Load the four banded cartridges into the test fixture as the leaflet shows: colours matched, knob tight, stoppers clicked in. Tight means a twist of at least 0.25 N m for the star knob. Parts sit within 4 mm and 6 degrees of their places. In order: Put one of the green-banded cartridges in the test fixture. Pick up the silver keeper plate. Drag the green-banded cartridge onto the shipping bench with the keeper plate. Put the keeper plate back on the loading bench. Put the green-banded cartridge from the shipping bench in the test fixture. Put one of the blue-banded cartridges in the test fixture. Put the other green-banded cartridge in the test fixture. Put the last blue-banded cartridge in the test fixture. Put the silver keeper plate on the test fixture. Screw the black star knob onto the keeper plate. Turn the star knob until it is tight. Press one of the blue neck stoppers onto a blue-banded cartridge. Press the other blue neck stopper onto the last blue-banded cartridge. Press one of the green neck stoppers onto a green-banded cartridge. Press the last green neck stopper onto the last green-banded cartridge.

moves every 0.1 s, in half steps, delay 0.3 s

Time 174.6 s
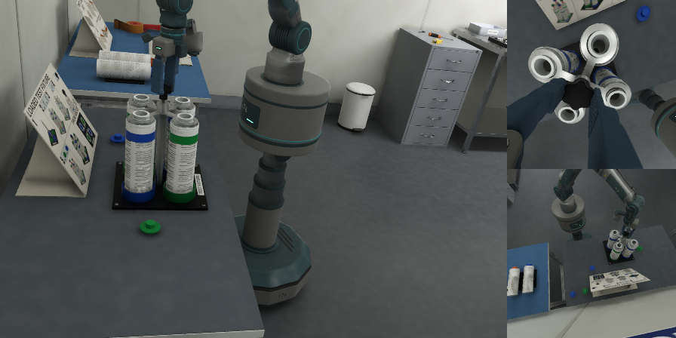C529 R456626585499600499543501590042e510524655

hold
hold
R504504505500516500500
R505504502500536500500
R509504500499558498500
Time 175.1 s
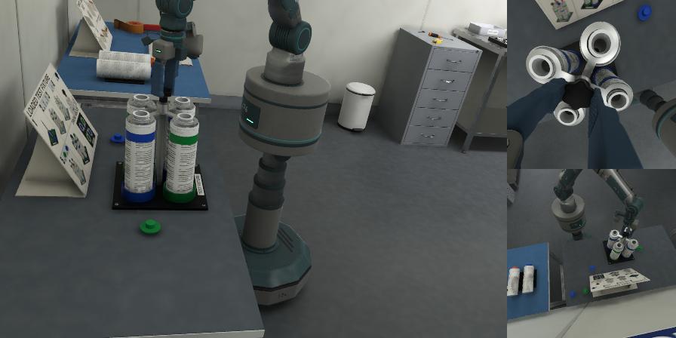C529 R456627585498600499543502590042e510524654

R511504495499576498500
R509504491499594498500
R509504487497606499500
R504504485497612499500
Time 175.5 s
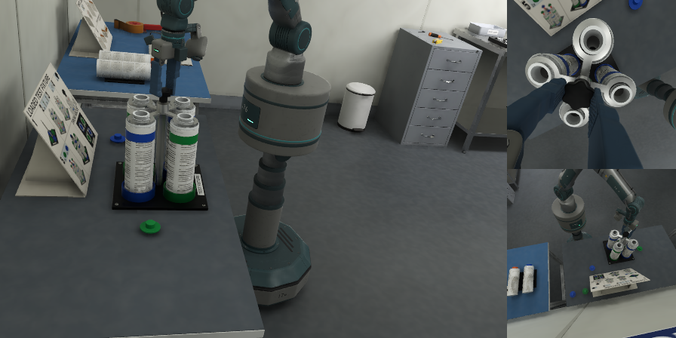C529 R457627584498600499569502572042e510525653

R501504484497614499500
R495504485497614499500
R491504487496614500500
R488504488496614500500
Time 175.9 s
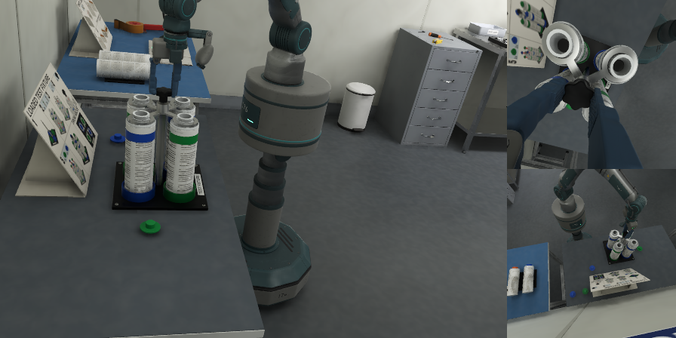C529 R459627580499600500600501503042e510526651

R482504491496614500500
R479504494496614502500
R477504498496614502500
R477504503496612502500
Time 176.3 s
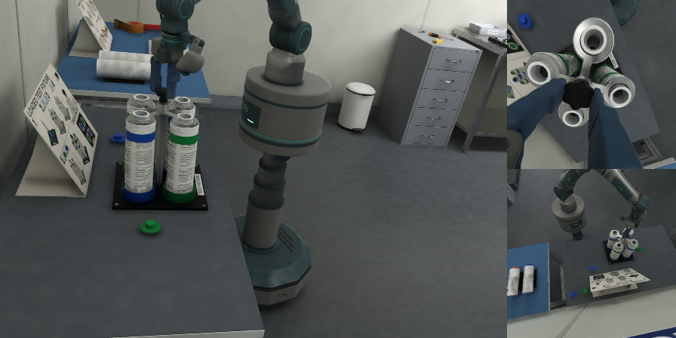C529 R457627576499600500569500428042e509529648

R477504507496612502500
R478504513496614502500
R479504517497614504500
R481504520497612504500
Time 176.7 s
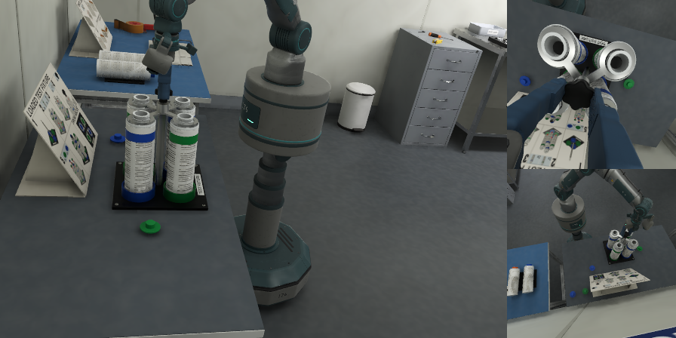C529 R453627575500600500493500400042e506532647

R485504523499612503500
R488504526499612503500
R492504529499610503500
R497504526499600503500
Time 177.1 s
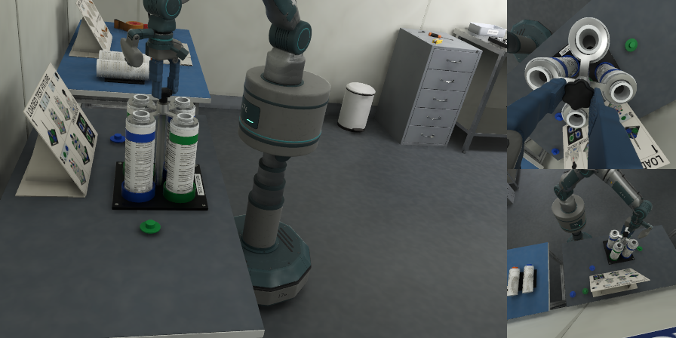C529 R449627576500600499421499439042e505532649

R499504525501584502500
R502504521501564502500
R502504517501546502500
R502504513501526502500
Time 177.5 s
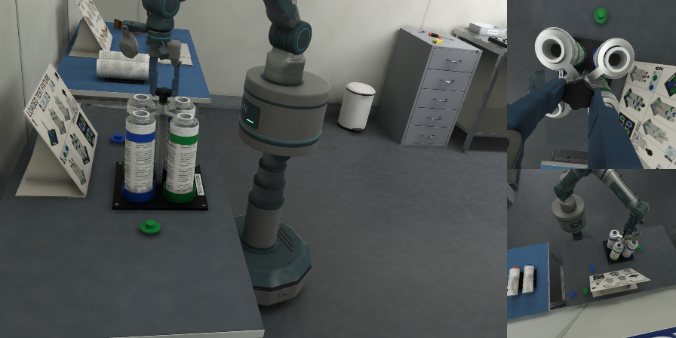C529 R448627580499600498401500512042e505530651

R501504511
hold
hold
R502496504500500500500
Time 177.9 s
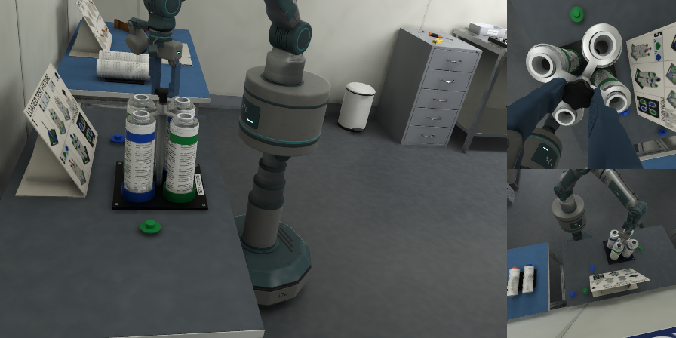C529 R448627582499600498408500540042e505529652

hold
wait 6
R502496504500500500517
hold
hold
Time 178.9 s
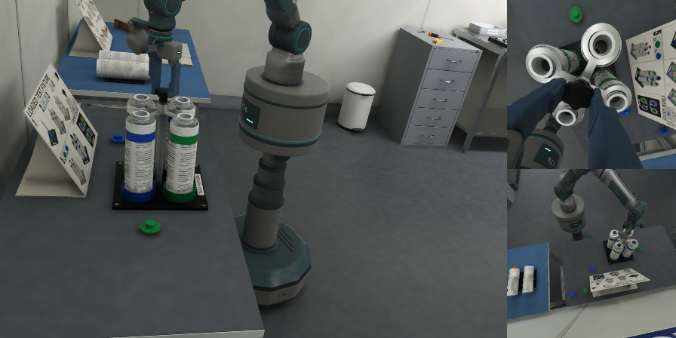C529 R448627582499600498408500540042e505529652

hold
R501498502
R498502505500496500500
R495504507501490502500
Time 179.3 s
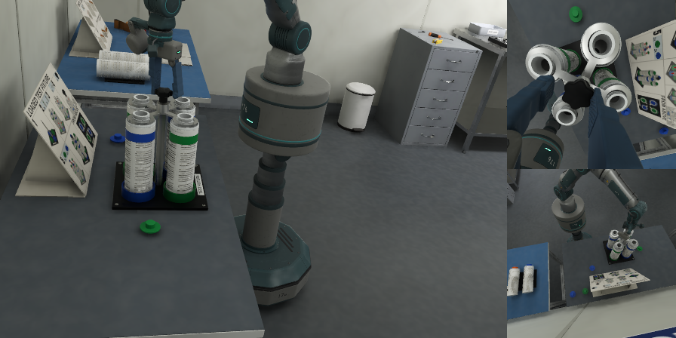C529 R448627582499600499408500540059e505529652

R491502504501476502500
R490498498500462500500
R494498492500442500500
R497498486500422500500
R504498480500404500500
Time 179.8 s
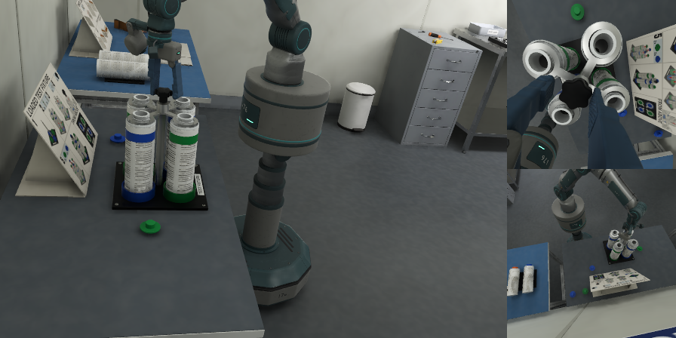C529 R447628582498600499404499528059e504530651

R507496479500392500500
R514498480501386502500
R518496482499386503500
R522496487498386501500
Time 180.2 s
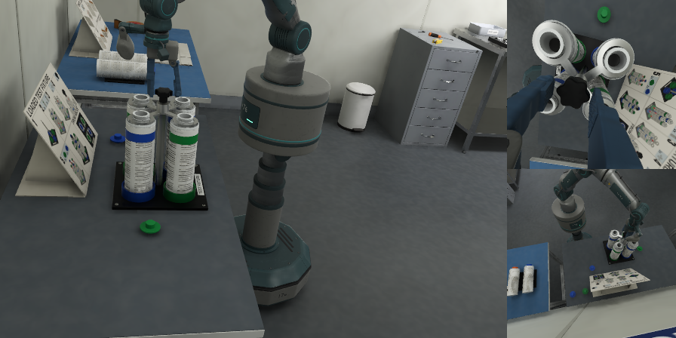C529 R447628578499600499406499467059e504533648

R523496493500386500500
R527498496500386500500
R528498502500386500500
R527496509500386500500
